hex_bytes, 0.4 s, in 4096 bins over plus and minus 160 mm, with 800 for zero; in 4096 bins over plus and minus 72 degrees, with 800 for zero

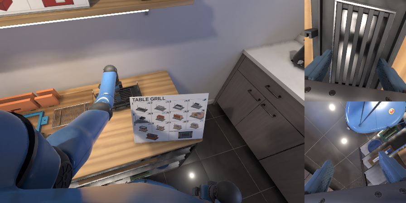R 242 749 17, 0 100 0, -97 0 23, 94. L -247 762 613, 0 100 0, -30 0 95, 94. Base. Camera 1679, 0 81 59, 100 0 0

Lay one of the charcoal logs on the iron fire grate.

8008008008008008000007FD802781800800800000800800800
